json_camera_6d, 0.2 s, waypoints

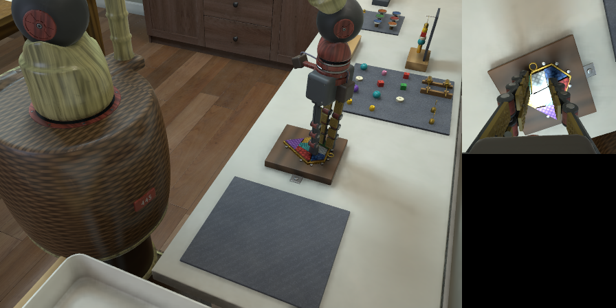R 197 -27 954, 1 77 64, -71 46 -54, 31. Camera 640, 0 -77 -64
{"arm": {"position": [0.197, -0.027, 0.954], "rotation": [0.706, 0.450, -0.547, -0.708, 0.457, -0.539], "gripper": 0.031}}

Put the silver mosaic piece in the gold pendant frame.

{"arm": {"position": [0.196, -0.034, 0.948], "rotation": [0.706, 0.449, -0.548, -0.708, 0.458, -0.538], "gripper": 0.031}}
